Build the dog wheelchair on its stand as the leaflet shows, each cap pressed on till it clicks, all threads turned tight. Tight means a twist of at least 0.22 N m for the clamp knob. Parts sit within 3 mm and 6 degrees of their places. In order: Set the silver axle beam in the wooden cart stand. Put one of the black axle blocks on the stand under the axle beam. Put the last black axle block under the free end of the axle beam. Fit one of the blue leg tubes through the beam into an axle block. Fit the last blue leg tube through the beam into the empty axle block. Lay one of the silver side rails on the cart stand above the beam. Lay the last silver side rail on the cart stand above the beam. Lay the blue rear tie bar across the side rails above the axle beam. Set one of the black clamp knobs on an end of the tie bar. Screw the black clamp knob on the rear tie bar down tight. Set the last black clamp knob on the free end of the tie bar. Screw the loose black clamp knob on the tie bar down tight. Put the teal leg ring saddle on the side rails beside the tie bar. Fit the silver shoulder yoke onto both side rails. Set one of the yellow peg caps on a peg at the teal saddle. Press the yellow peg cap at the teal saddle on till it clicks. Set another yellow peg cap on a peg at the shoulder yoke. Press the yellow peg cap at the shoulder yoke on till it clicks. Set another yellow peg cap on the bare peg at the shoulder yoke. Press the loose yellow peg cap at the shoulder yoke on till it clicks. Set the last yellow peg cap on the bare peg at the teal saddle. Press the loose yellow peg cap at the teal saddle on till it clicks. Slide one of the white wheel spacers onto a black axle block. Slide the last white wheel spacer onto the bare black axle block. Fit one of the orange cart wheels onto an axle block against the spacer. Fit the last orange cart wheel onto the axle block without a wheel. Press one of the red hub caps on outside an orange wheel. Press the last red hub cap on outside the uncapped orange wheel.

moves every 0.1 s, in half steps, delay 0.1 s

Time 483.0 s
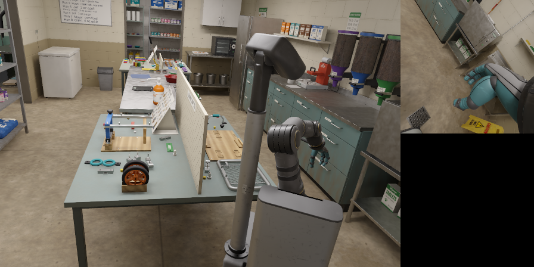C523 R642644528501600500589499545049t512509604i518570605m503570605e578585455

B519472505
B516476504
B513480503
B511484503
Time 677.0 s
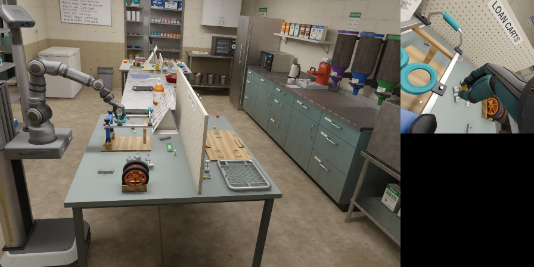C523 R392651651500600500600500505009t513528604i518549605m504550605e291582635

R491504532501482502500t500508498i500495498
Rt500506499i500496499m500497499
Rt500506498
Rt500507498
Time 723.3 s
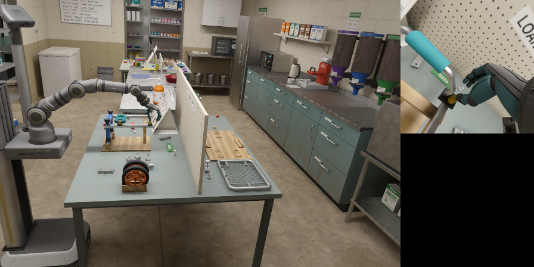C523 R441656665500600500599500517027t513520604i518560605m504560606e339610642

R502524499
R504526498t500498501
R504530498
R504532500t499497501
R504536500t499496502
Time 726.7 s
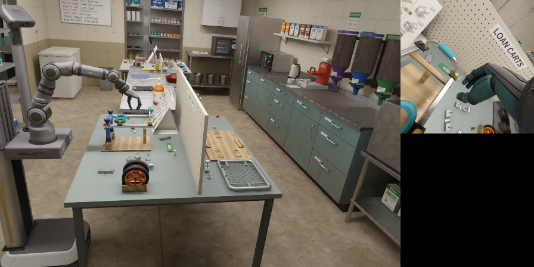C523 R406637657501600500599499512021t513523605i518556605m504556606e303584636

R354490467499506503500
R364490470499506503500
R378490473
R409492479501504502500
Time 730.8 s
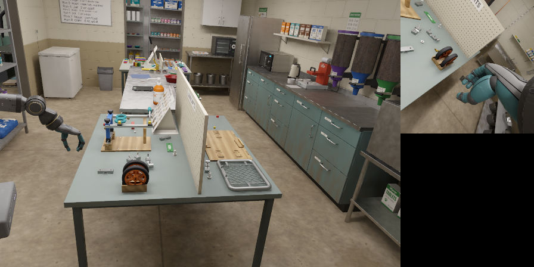C523 R382634507500600501594499534021t513523605i518556605m504556606e287583466

B490453510
B491458509
B493463509
B494469508
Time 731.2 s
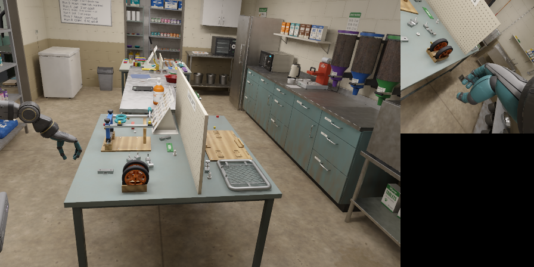C523 R386634489500600501593499537021t513523605i518556605m504556606e292583442

B495475506
B496480504
B497486503
B498492502
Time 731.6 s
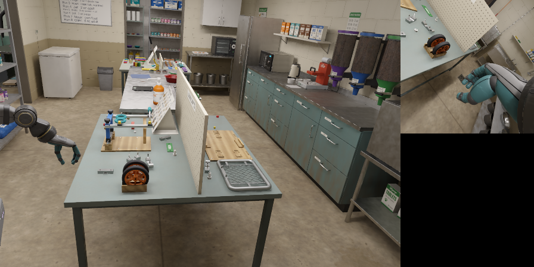C523 R388634482500600501592499538021t513523605i518556605m504556606e295583434

hold
B502498501
B505496501
B508494502
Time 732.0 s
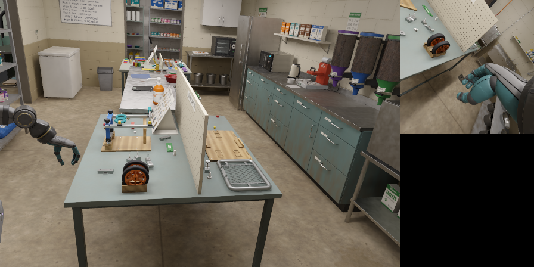C523 R388634482500600500592499539021t513523605i518556605m504556606e296583433

B511492503
B514490504
B517487504
B520485505
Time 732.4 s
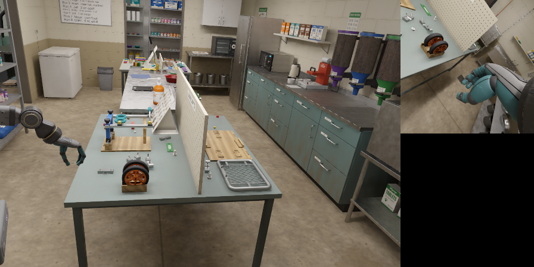C523 R394634482500600501592499539021t513523605i518556605m504556606e300583432

B523483506
B526481506
B528478507
B531476508
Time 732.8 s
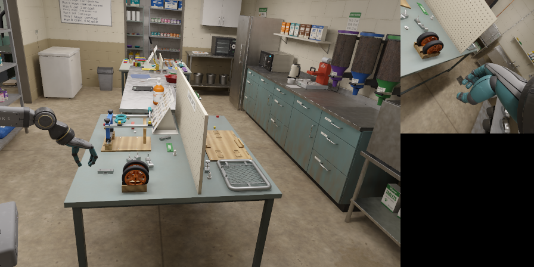C523 R405634482500600501591499541021t513523605i518556605m504556606e312583430

B534475509
B536473509
B538471510
B541469511
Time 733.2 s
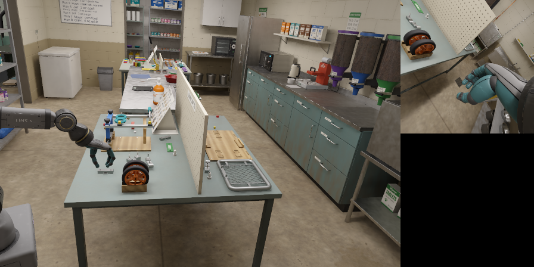C523 R424634481500600500590499544021t513523605i518556605m504556606e334583427

B544468511
B546466511
B547465512
B549463513
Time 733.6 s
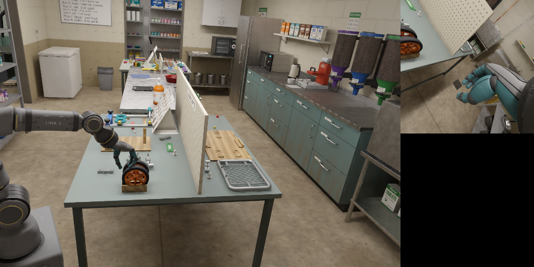C523 R445634482500600501589499547021t513523605i518556605m504556606e358583425

B551462513
B554460514
B555459514
B556458514
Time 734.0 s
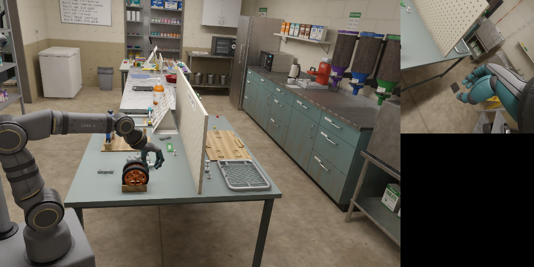C523 R467634484500600501587499550021t513523605i518556605m504556606e378583424

B558458515
B559457515
B560456515
B561454516
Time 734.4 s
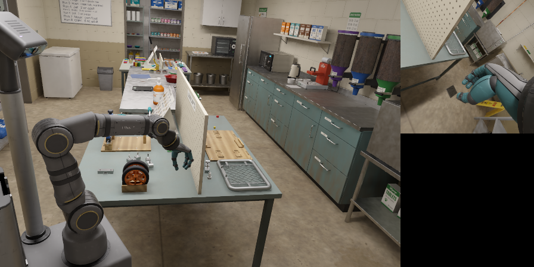C523 R495635487500600501585499553021t513523605i518556605m504556606e408583423

B562454516
B563454516
B563453516
B564453516
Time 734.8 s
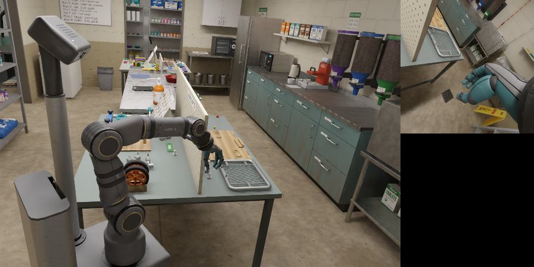C523 R528634492500600501582499558021t513523605i518556605m504556606e448583424

B564453516
B564453517
B564452517
B564453516
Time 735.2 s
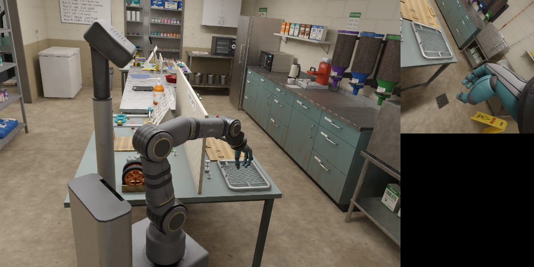C523 R554634497500600501579499561021t513523605i518556605m504556606e473583426

B564453516
B563454516
B562454516
B562454516
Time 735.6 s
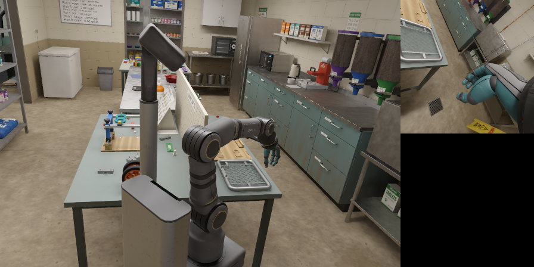C523 R587634506500600501576499565021t513523605i518556605m504556606e514583430

B561455516
B560456515
B558457515
B557457515
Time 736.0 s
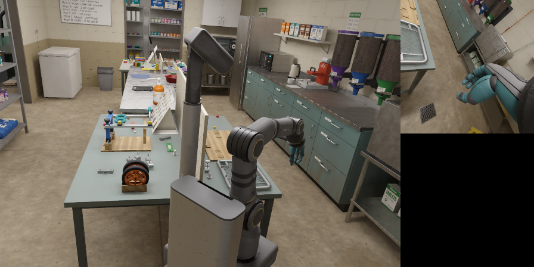C523 R614634514500600501573500568021t513523605i518556605m504556606e545583436

B556458514
B555459514
B553461513
B551462513
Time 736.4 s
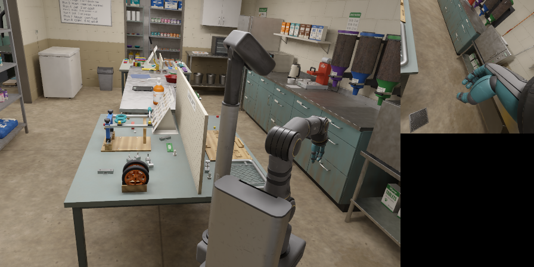C523 R636635522500600501570500571021t513523605i518556605m504556606e566583440

B549464513
B547465512
B545467511
B542468511
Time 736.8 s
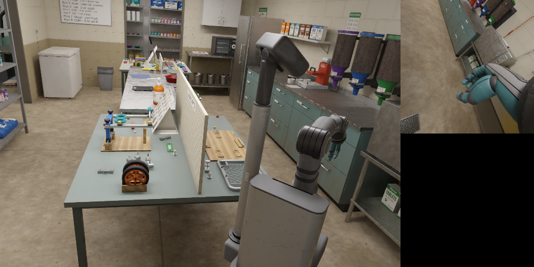C523 R660635531500600501567500574021t513523605i518556605m504556606e597583448

B540470511
B538472510
B536474509
B533475508
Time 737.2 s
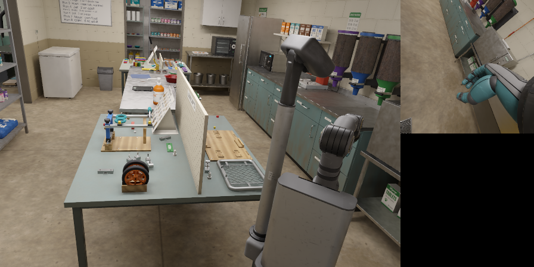C523 R675634538500600501565500576021t513523605i518556605m504556606e611583452

B530477508
B527480508
B525482507
B523485506
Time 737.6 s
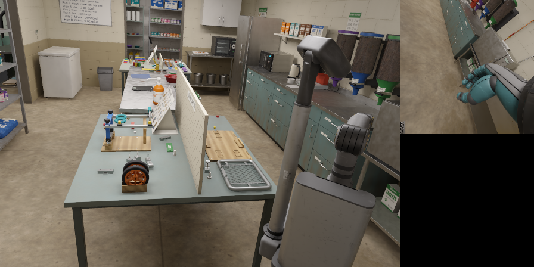C523 R688634543500600501564499577021t513523605i518556605m504556606e630583458

B520487506
B517489506
B514491504
B511493502
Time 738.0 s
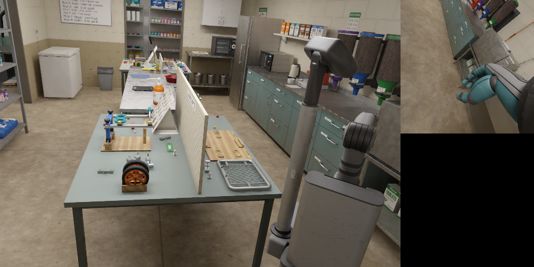C523 R695634547500600501563499578021t513523605i518556605m504556606e638583461

B507495502
B503497501
hold
hold
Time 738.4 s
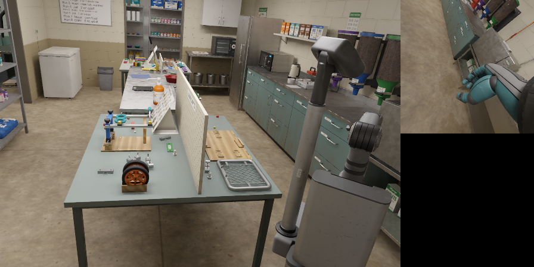C523 R699634549500600501562500578021t513523605i518556605m504556606e642583463

hold
hold
hold
hold
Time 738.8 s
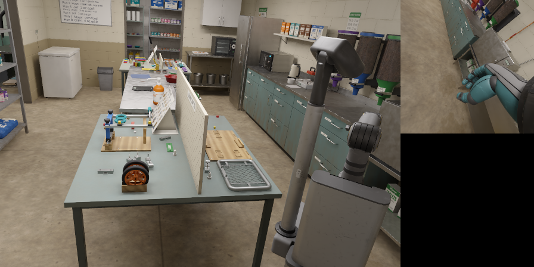C523 R698634549500600501562499578021t513523605i518556605m504556606e641583462

hold
B502499501
B504497505
B508495509
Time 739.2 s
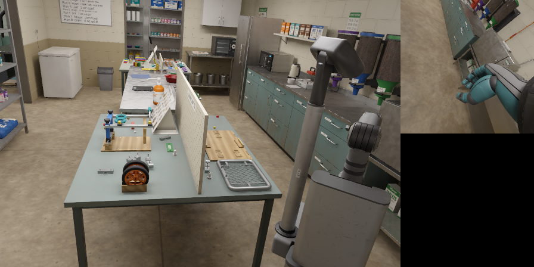C523 R698634550500600501562499578021t513523605i518556605m504556606e642583463

B512493513
B516491516
B520488520
B524485524
